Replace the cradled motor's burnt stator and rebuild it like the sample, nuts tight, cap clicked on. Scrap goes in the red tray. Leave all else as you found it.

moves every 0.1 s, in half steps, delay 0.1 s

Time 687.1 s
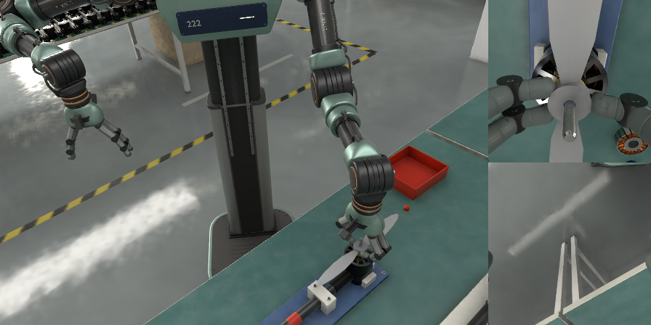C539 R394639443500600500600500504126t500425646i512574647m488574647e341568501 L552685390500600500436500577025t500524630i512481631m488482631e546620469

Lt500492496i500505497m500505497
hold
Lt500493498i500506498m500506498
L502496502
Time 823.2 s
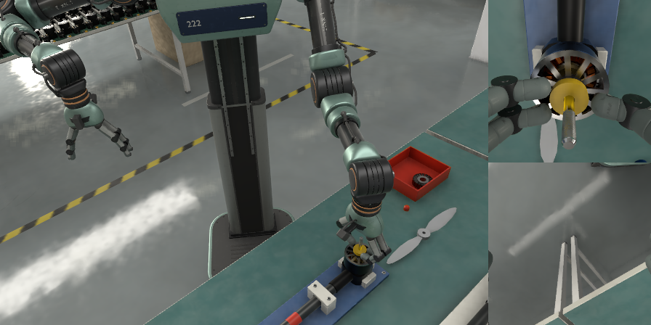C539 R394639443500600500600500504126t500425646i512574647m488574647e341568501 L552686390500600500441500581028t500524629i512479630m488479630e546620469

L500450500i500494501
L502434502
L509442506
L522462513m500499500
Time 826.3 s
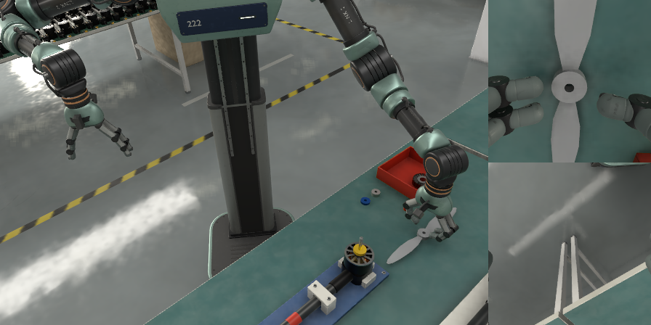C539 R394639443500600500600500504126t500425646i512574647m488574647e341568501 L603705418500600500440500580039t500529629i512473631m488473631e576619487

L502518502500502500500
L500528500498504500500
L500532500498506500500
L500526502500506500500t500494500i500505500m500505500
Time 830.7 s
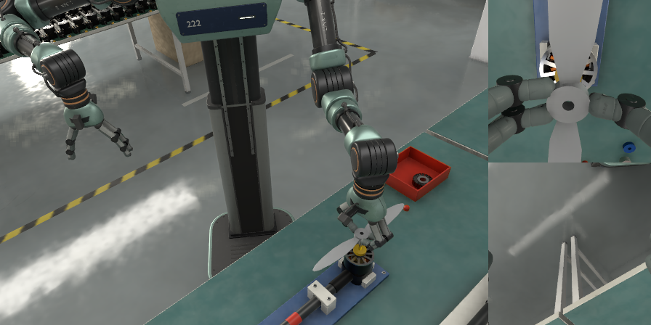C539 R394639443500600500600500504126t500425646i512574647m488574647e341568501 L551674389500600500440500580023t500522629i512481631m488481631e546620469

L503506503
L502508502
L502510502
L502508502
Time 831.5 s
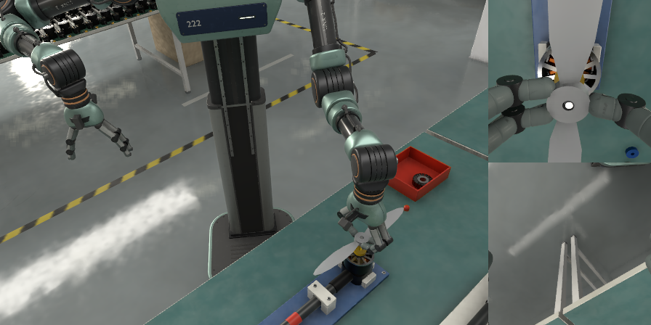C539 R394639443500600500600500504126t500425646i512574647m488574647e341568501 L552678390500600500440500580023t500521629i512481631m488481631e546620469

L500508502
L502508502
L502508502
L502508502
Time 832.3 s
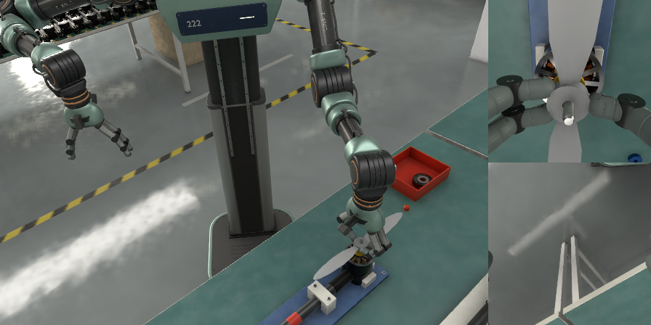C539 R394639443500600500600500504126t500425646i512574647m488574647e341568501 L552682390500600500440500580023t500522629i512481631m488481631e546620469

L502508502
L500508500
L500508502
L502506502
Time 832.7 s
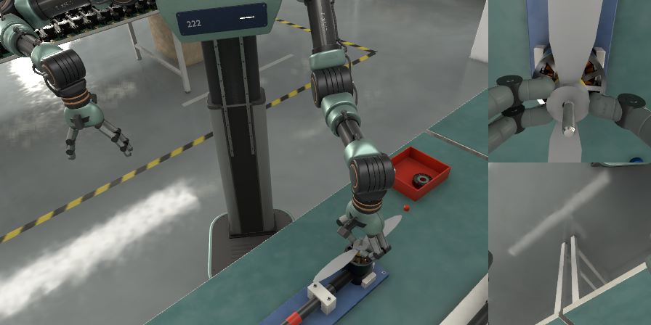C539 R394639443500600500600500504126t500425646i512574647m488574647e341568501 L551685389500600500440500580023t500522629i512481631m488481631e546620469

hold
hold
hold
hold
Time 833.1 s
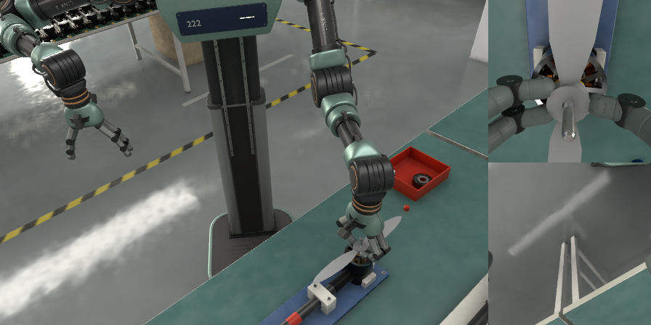C539 R394639443500600500600500504126t500425646i512574647m488574647e341568501 L552685390500600500440500580023t500522629i512481631m488481631e546620469

hold
L503500503
hold
hold
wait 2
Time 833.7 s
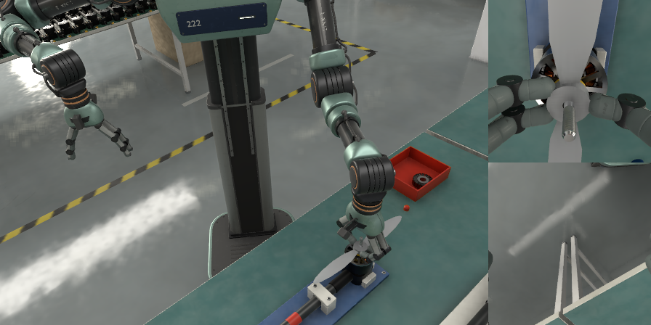C539 R394639443500600500600500504126t500425646i512574647m488574647e341568501 L552685390500600500440500580023t500522629i512482631m488481631e546620469

L502498502500502500500t500496499i500505498m500505498
Lt500499499i500502499m500502499
L502498502500502500500t500501500i500499500m500499500
Lt500502500i500498500m500498500
Lt500503500i500496500m500496500
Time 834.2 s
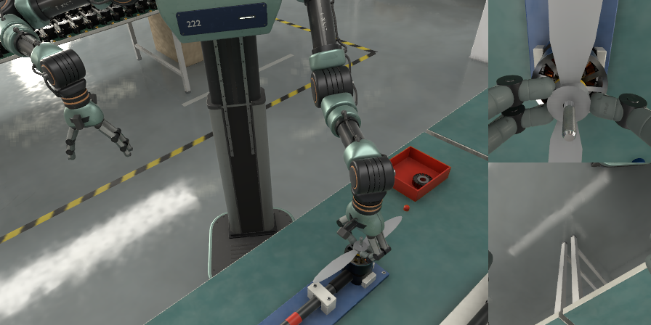C539 R394639443500600500600500504126t500425646i512574647m488574647e341568501 L552685390500600500441500581025t500523629i512481631m488481631e546620469

L502494502t500504500i500495500m500495500
L502484502t500506500i500493500m500493500
L502470502500498500500t500504500
L502450502t500502500
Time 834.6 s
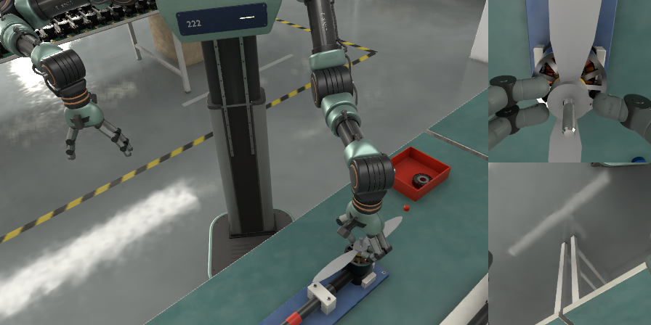C539 R394639443500600500600500504126t500425646i512574647m488574647e341568501 L552683390500600500441500581036t500528629i512475631m488475631e546620469

L503438505
L505442513
L510458529t500498501i500502500m500502500
L519480553
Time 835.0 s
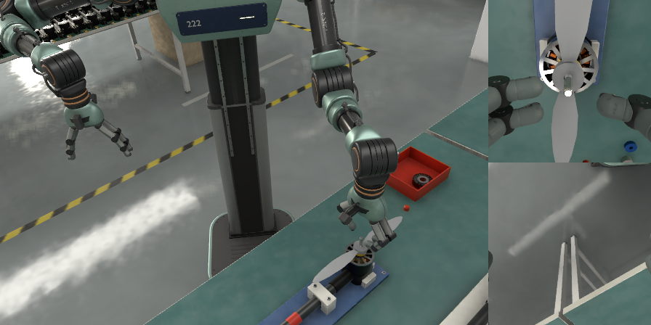C539 R394639443500600500600500504126t500425646i512574647m488574647e341568501 L552672391500600500440500580039t500529629i512473631m488473631e547622472

L526496577t500498500
L531510593
L533520595
L533528595
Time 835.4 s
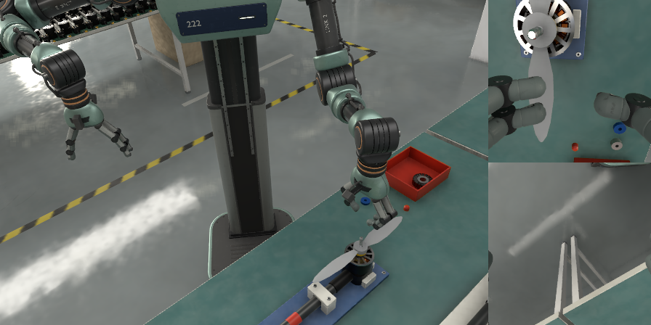C539 R394639443500600500600500504126t500425646i512574647m488574647e341568501 L557671405500600499441501580035t500527630i512475631m488474631e552627484

L530532590
L530540590
L530544588
L530548588
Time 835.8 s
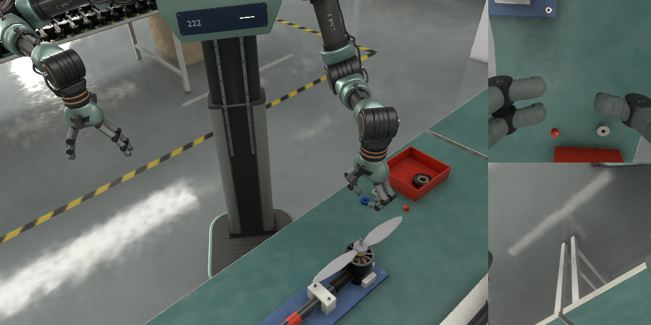C539 R394639443500600500600500504126t500425646i512574647m488574647e341568501 L563678424500600500441500580035t500527629i512475631m488475631e562629503

L529550586
L527556582
L524562577
L521570566
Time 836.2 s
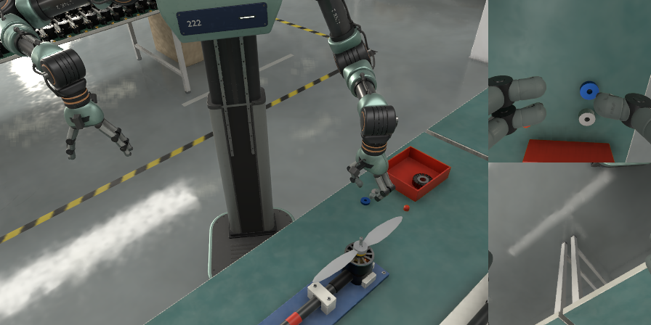C539 R394639443500600500600500504126t500425646i512574647m488574647e341568501 L569689441500600500440500580035t500527629i512475631m488475631e571626521

L516568550
L510554531
L505536513
L502516502
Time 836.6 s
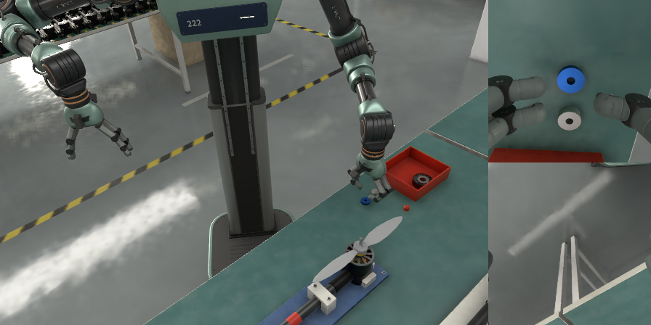C539 R394639443500600500600500504126t500425646i512574647m488574647e341568501 L572703452500600500440500580035t500527629i512475631m488475631e571624529

L500504500
hold
hold
L502512502
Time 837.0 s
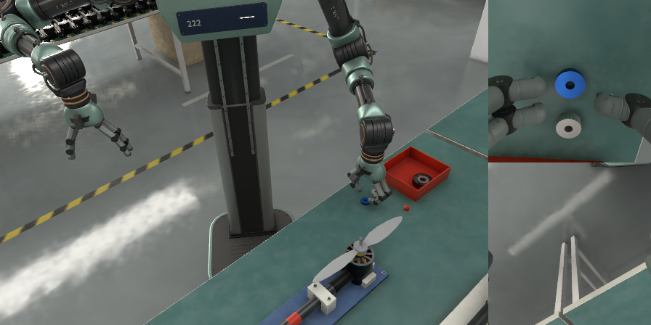C539 R394639443500600500600500504126t500425646i512574647m488574647e341568501 L573705452500600500440500580035t500527629i512475631m488475631e570624529

L502526502
L502532502500504500500
L500530502500506500500t500497500i500504500m500504500
L500518502t500496500i500505500m500505500
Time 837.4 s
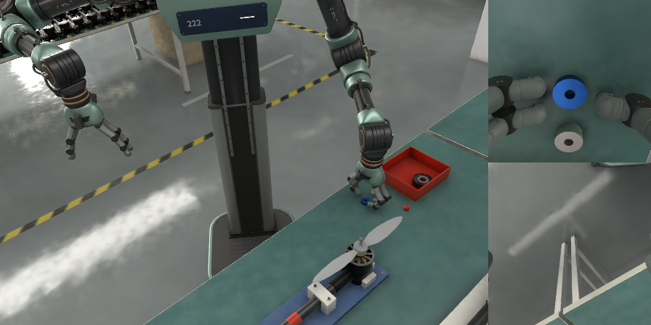C539 R394639443500600500600500504126t500425646i512574647m488574647e341568501 L573711453500600500442500582034t500526629i512475631m488475631e568626527

Li500505500m500505500
Lt500497500i500505500m500505500
L502498502500498500500t500497500i500505500m500505500
Lt500497500i500505500m500505500
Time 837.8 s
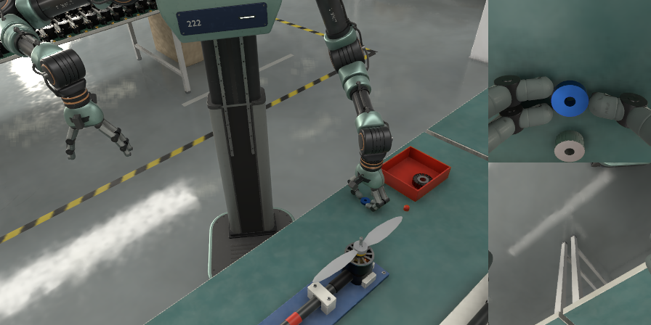C539 R394639443500600500600500504126t500425646i512574647m488574647e341568501 L573712452500600500443500582025t500523630i512481631m488480631e567626527

L502498502500496500500t500497500i500505500m500505500
Lt500501500i500500499m500505500
L500500502t500499499i500501499m500501499
Lt500497498i500502498m500501498
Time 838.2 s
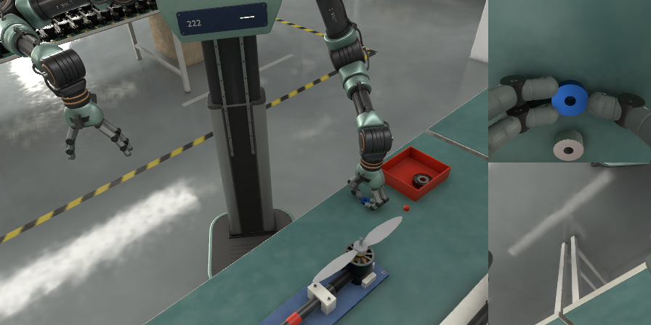C539 R394639443500600500600500504126t500425646i512574647m488574647e341568501 L573712452500600500441500581021t500522630i512483631m488485631e567626527

Lt500495497i500504498m500501498
Lt500497499i500503499m500501499
Lt500497499m500503499
L502496502i500504499
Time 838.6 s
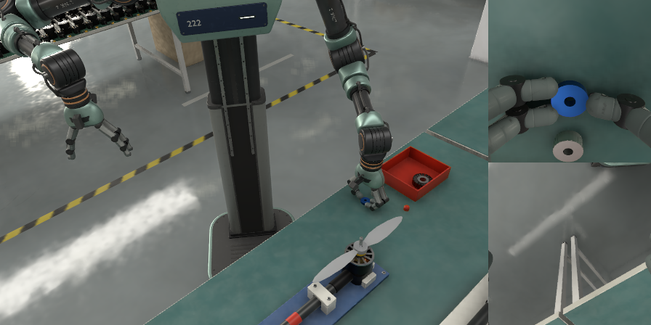C539 R394639443500600500600500504126t500425646i512574647m488574647e341568501 L573712452500600500441500581020t500521629i512483630m488484630e567626527

L500484502t500496499
L500470498
L496450483
L489434465
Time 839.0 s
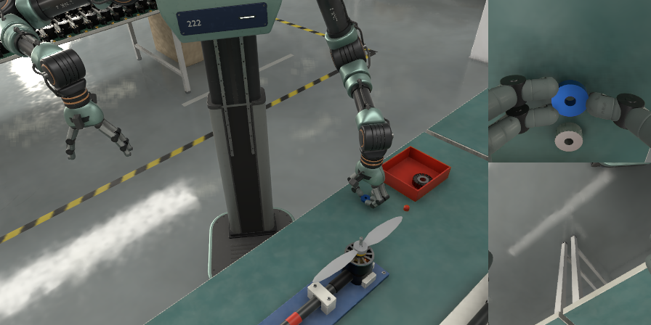C539 R394639443500600500600500504126t500425646i512574647m488574647e341568501 L572708452500600500441500581020t500521629i512484631m488484630e568626527

L482426443
L478430432
L476434423
L474436419
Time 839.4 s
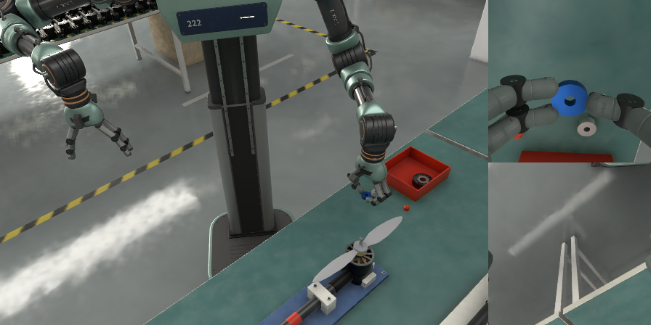C539 R394639443500600500600500504126t500425646i512574647m488574647e341568501 L568692437500600500441500581020t500521629i512484631m488484630e567628516

L473440418
L471442416
L473446418
L473450416
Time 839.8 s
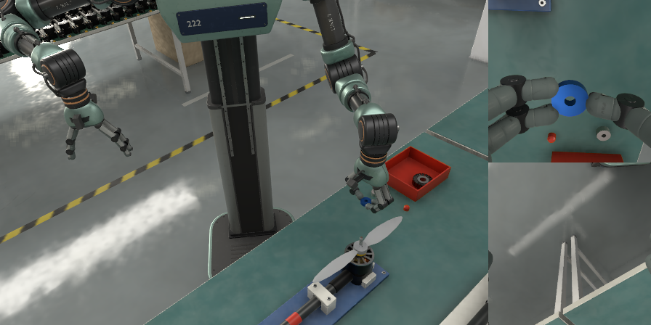C539 R394639443500600500600500504126t500425646i512574647m488574647e341568501 L562681421500600500441500581020t500521629i512484631m488484630e561629503

L472454412498498500500
L470458410
L470464410
L473474416
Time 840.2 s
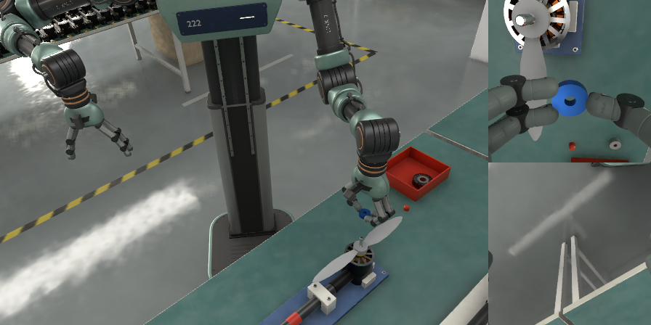C539 R394639443500600500600500504126t500425646i512574647m488574647e341568501 L555671400500600500440500580020t500521629i512484631m488484630e550625479

L479494436
L486510458
L496520481m500503499
L501518496
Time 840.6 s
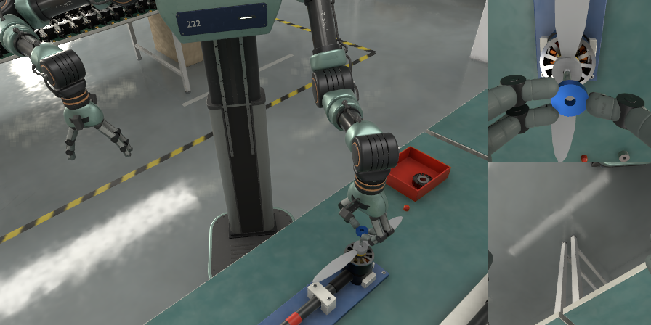C539 R394639443500600500600500504126t500425646i512574647m488574647e341568501 L552672390500600500440500580020t500521629i512484631m488484630e547621470

L502510502
Li500505498
L502500502
hold
hold
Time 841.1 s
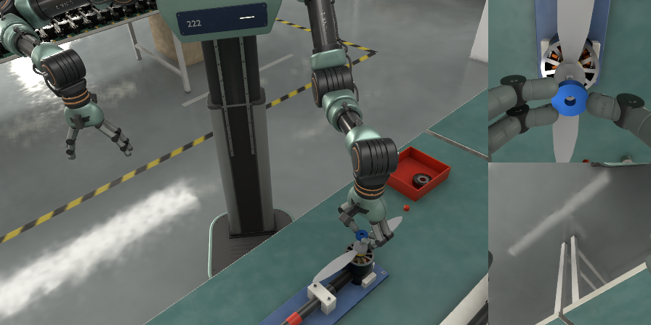C539 R394639443500600500600500504126t500425646i512574647m488574647e341568501 L552674390500600500440500580020t500521629i512484631m488484631e546620469

L502502502
L502508502
L502510502
L502510502
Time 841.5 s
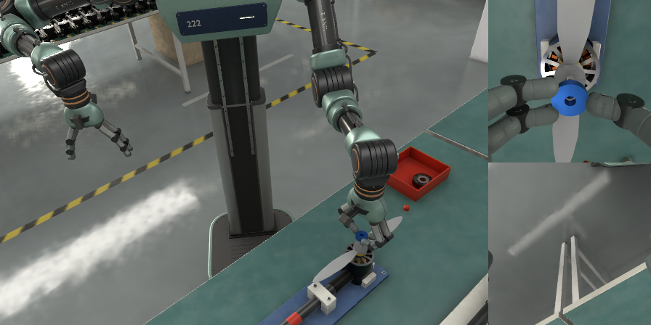C539 R394639443500600500600500504126t500425646i512574647m488574647e341568501 L552675390500600500440500580020t500521629i512484631m488484631e546620469

L502510502i500505497
L502510502
L502510502
L502510502
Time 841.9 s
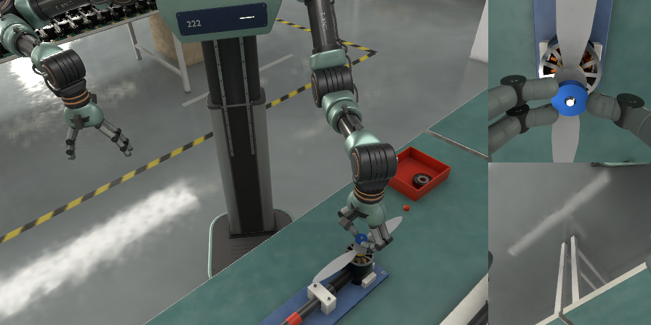C539 R394639443500600500600500504126t500425646i512574647m488574647e341568501 L552678390500600500440500580020t500521629i512484631m488484630e546620469

L502510502
L502508502
L502508502
L502510502
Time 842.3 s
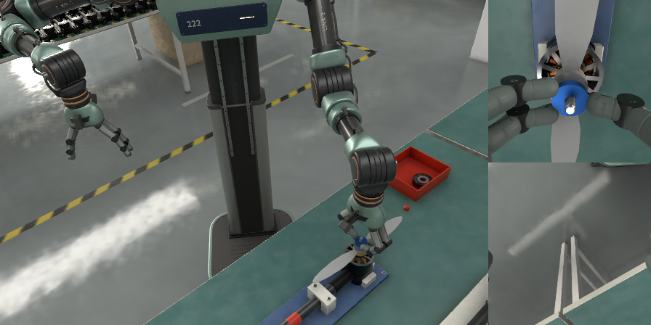C539 R394639443500600500600500504126t500425646i512574647m488574647e341568501 L552680390500600500440500580020t500521629i512484631m488485630e546620469

L500510502
L500508500
L502504500
hold
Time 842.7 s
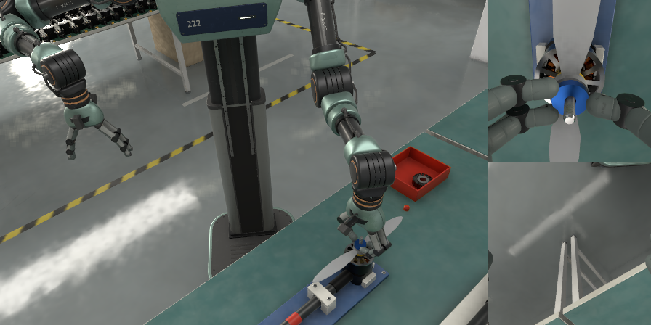C539 R394639443500600500600500504126t500425646i512574647m488574647e341568501 L552682389500600500440500580020t500521629i512484631m488485630e546620469

hold
L501500504t500498499i500503498m500502499
L501500504500502500500t500501500i500501500m500501500
Lt500502500i500498500m500498500
L502498502500502500500t500503500i500497500m500497500
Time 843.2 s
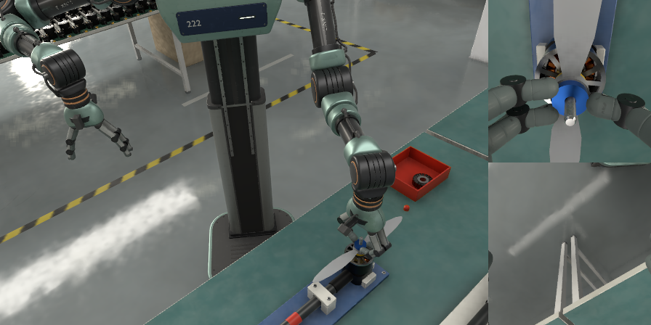C539 R394639443500600500600500504126t500425646i512574647m488574647e341568501 L552682390500600500441500580020t500522629i512484630m488485630e546620469

Lt500504500i500495500m500495500
L502494500t500506500i500492500m500491500
L502482500t500503500
L502468502500498502500
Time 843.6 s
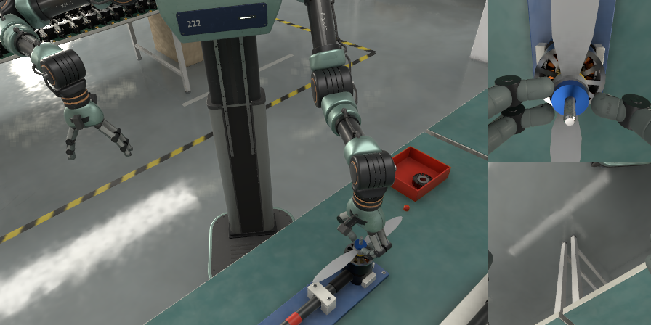C539 R394639443500600500600500504126t500425646i512574647m488574647e341568501 L552682389500600500441500581032t500527629i512478631m488478631e546620469

L501456504
L504450509500498500500t500498500i500501500m500501500
L513458527i500501500m500501500
L522476550
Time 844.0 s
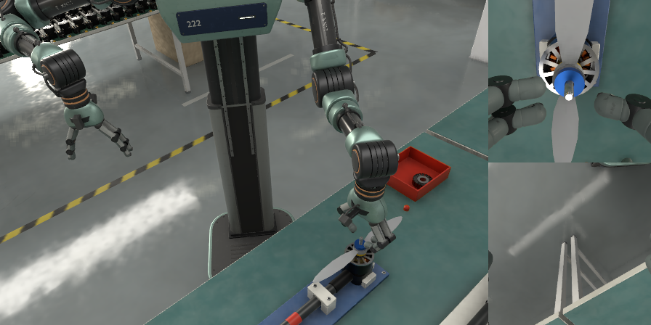C539 R394639443500600500600500504126t500425646i512574647m488574647e341568501 L552674390500600499440500580035t500527629i512475631m488475631e547621470

L533494575
L540510588
L543522597
L541526595
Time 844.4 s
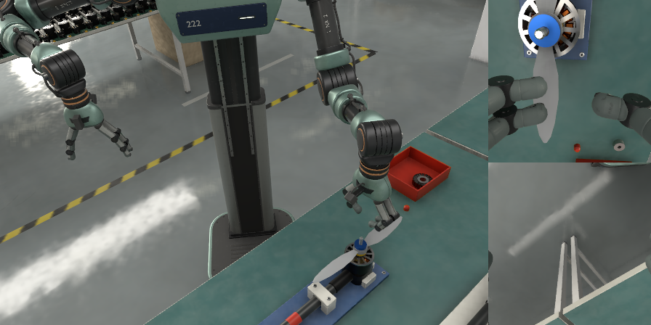C539 R394639443500600500600500504126t500425646i512574647m488574647e341568501 L559673406500600499440501580033t500525629i512476631m488476631e556627488

L539532592
L539536592
L539540592
L540540590
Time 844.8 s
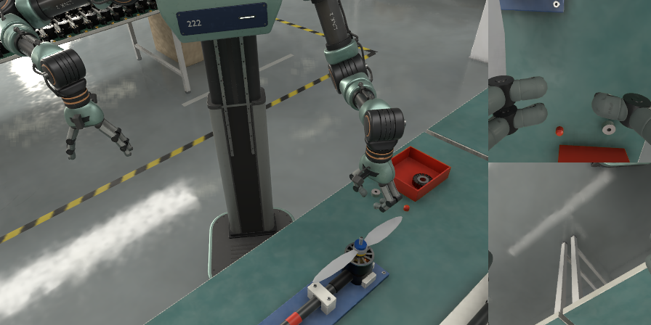C539 R394639443500600500600500504126t500425646i512574647m488574647e341568501 L566679423500600499440500580033t500525629i512476631m488476631e565628503

L538542588
L538546588
L537552586
L536554581
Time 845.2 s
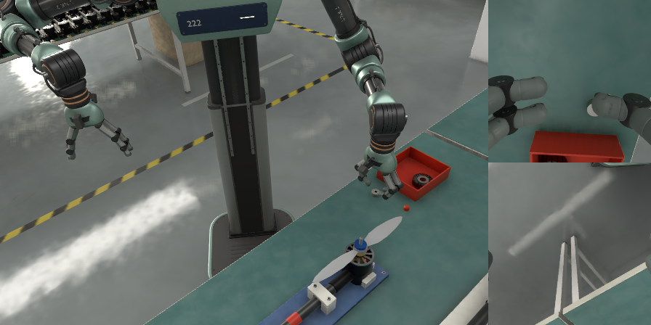C539 R394639443500600500600500504126t500425646i512574647m488574647e341568501 L575688442500600500440500580033t500525629i512476631m488476631e577623522

L531560576
L525558563
L518548541
L510534521
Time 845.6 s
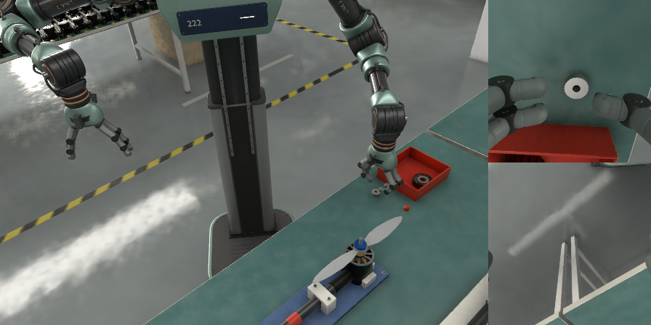C539 R394639443500600500600500504126t500425646i512574647m488574647e341568501 L581701457500600500440500580033t500525629i512476631m488476631e582617533

L503516507
hold
hold
hold
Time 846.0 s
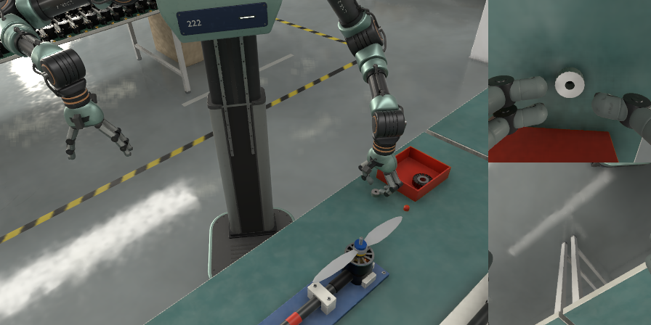C539 R394639443500600500600500504126t500425646i512574647m488574647e341568501 L582705460500600500440500580033t500525629i512476631m488476631e581617534

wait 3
L498500500
hold
L500498502
hold
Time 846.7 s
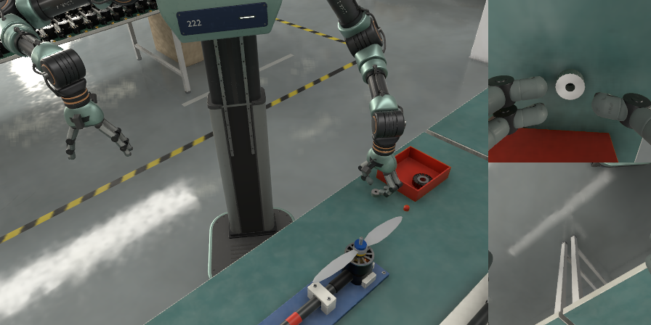C539 R394639443500600500600500504126t500425646i512574647m488574647e341568501 L582705460500600500440500580033t500525629i512476631m488476631e581617534

L502500502
L500512502
L498526502500502500500
L498532502500504500500
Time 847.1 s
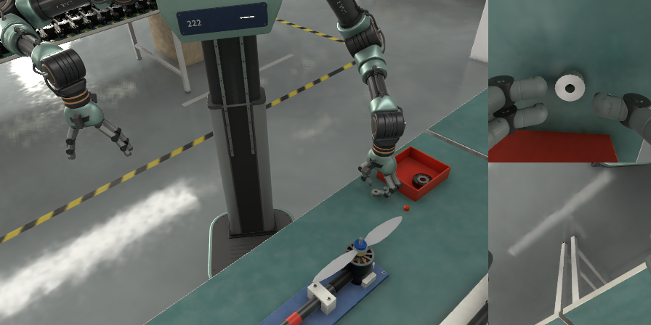C539 R394639443500600500600500504126t500425646i512574647m488574647e341568501 L582708460500600500441500580033t500525629i512476631m488476631e579619533

L500530500500506500500t500497500i500504500m500504500
L502518500t500496500i500505500m500505500
Lt500496500i500505500m500505500
L502500502500498500500t500497500i500505500m500505500
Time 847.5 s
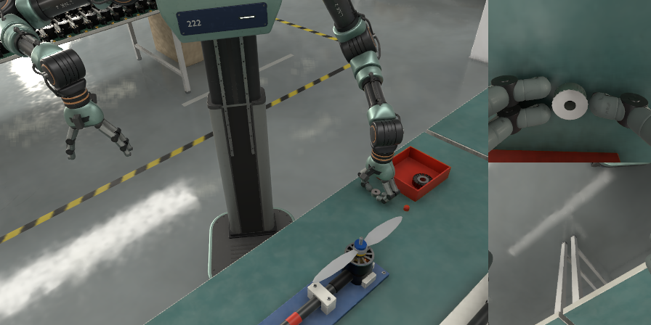C539 R394639443500600500600500504126t500425646i512574647m488574647e341568501 L582712460500600500443500582026t500522629i512480631m488480631e576621532

Lt500497500i500505500m500505500
L500498502500498500500i500505500m500505500
L500498502500498500500t500497500i500505500m500505500
L500498502500496500500t500501500i500500499m500505500
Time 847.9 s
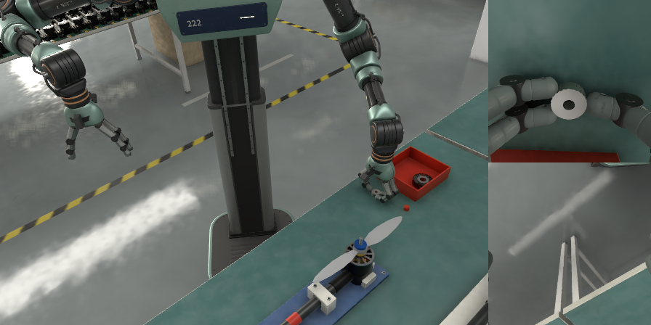C539 R394639443500600500600500504126t500425646i512574647m488574647e341568501 L582712460500600500442500581019t500520630i512484631m488484631e576621532

Lt500499499i500501499m500501499
Lt500496497i500503498m500502498
Lt500493496i500505498m500503497
Lt500495497i500504498m500503498
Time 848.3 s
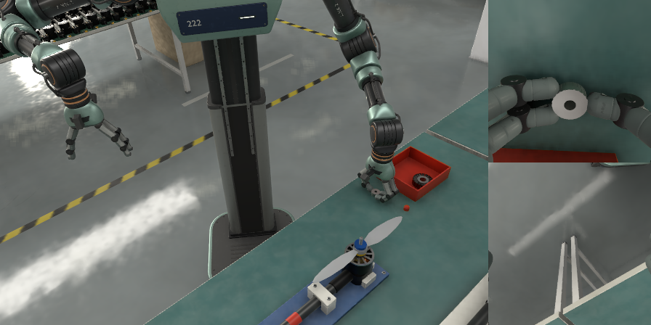C539 R394639443500600500600500504126t500425646i512574647m488574647e341568501 L582712460500600500440500580018t500520629i512484630m488485630e576621532

Lt500495498i500505498m500504498
L500498502498496500500t500496499
L500486502498482500500
L500472500500466500500
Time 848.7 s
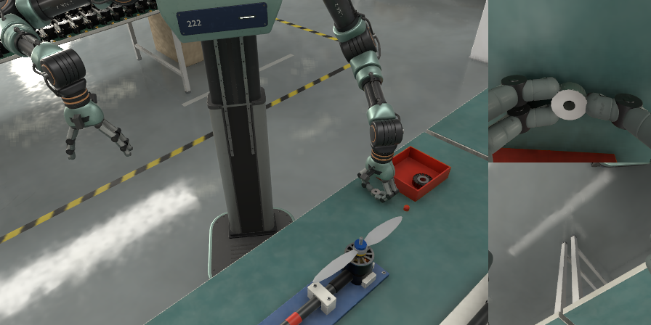C539 R394639443500600500600500504126t500425646i512574647m488574647e341568501 L582711460500600500436500577018t500519629i512484630m488485630e577620532

L493454484500450500500
L485440464500442500500
L477434446500438500500
L472434433500438500500
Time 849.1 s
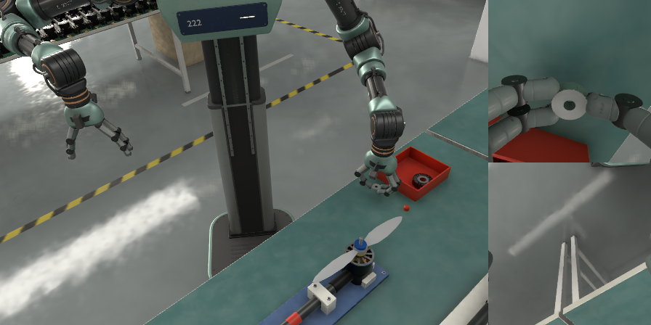C539 R394638443500600500600500504126t500425646i512574647m488574647e341568501 L580702455500600500414500551018t500519629i512485630m488485630e579619532

L467438425500438500500t500495498m500505498
L464440421500436500500
L466446421500438500500t500494498i500506498
L466446419500436500500t500495499i500505498m500504498
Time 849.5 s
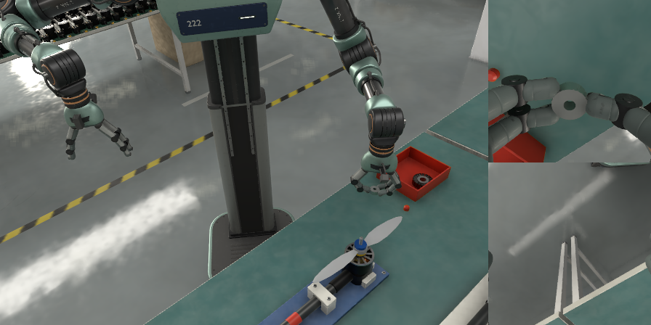C539 R394639443500600500600500504126t500425646i512574647m488574647e341568501 L572688436500600500400500502017t500519629i512485630m488485630e572626516

L464450419500438500500
L464452419500438500500
L463454414500438500500
L463458416500438500500
